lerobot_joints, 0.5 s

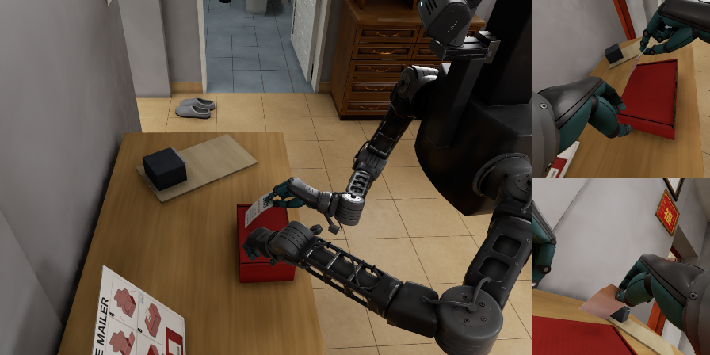R joints 10 9 -54 111 -77 -82 80, 511 -65 183, 80 -27 -54, 44 -34 83, 0, tips 15 44 124, 17 54 125, 6 45 63, -10 42 56. L joints 78 47 -90 98 93 -44 -7, 550 94 139, -9 -11 -99, -57 82 -4, 30, tips 15 -24 125, 21 -69 126, 4 -69 125, -13 -70 122. Torso joints 280. Base. Camera 710 764 1017, -16 -73 -66, -98 18 5
{"right_j1.pos": 10.1, "right_j2.pos": 9.2, "right_j3.pos": -53.8, "right_j4.pos": 111.0, "right_j5.pos": -77.2, "right_j6.pos": -82.0, "right_j7.pos": 79.9, "right_grip.pos": 0, "right_thumb_x.pos": 15.2, "right_thumb_y.pos": 43.5, "right_thumb_z.pos": 123.6, "right_index_x.pos": 16.9, "right_index_y.pos": 54.0, "right_index_z.pos": 125.2, "right_middle_x.pos": 6.4, "right_middle_y.pos": 45.0, "right_middle_z.pos": 63.3, "right_ring_x.pos": -10.0, "right_ring_y.pos": 42.3, "right_ring_z.pos": 56.0, "left_j1.pos": 77.7, "left_j2.pos": 46.6, "left_j3.pos": -89.6, "left_j4.pos": 97.5, "left_j5.pos": 93.1, "left_j6.pos": -44.1, "left_j7.pos": -7.4, "left_grip.pos": 31, "left_thumb_x.pos": 14.8, "left_thumb_y.pos": -24.3, "left_thumb_z.pos": 124.7, "left_index_x.pos": 21.2, "left_index_y.pos": -69.2, "left_index_z.pos": 125.6, "left_middle_x.pos": 4.1, "left_middle_y.pos": -69.4, "left_middle_z.pos": 125.3, "left_ring_x.pos": -12.7, "left_ring_y.pos": -69.9, "left_ring_z.pos": 122.0, "t1.pos": 280.4, "forward.pos": 0.0, "left.pos": 0.0, "turn_left.pos": 0.0}

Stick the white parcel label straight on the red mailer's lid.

{"right_j1.pos": 10.4, "right_j2.pos": 7.9, "right_j3.pos": -54.9, "right_j4.pos": 110.4, "right_j5.pos": -77.8, "right_j6.pos": -83.7, "right_j7.pos": 79.4, "right_grip.pos": 1, "right_thumb_x.pos": 16.1, "right_thumb_y.pos": 53.1, "right_thumb_z.pos": 120.1, "right_index_x.pos": 18.3, "right_index_y.pos": 43.6, "right_index_z.pos": 121.3, "right_middle_x.pos": 6.4, "right_middle_y.pos": 45.0, "right_middle_z.pos": 63.2, "right_ring_x.pos": -9.9, "right_ring_y.pos": 41.5, "right_ring_z.pos": 56.4, "left_j1.pos": 77.7, "left_j2.pos": 46.6, "left_j3.pos": -89.5, "left_j4.pos": 97.6, "left_j5.pos": 93.1, "left_j6.pos": -44.1, "left_j7.pos": -7.4, "left_grip.pos": 31, "left_thumb_x.pos": 14.7, "left_thumb_y.pos": -24.0, "left_thumb_z.pos": 124.7, "left_index_x.pos": 21.1, "left_index_y.pos": -68.8, "left_index_z.pos": 125.8, "left_middle_x.pos": 4.2, "left_middle_y.pos": -68.9, "left_middle_z.pos": 125.9, "left_ring_x.pos": -12.7, "left_ring_y.pos": -69.8, "left_ring_z.pos": 122.0, "t1.pos": 279.7, "forward.pos": -0.1, "left.pos": 0.0, "turn_left.pos": 0.0}
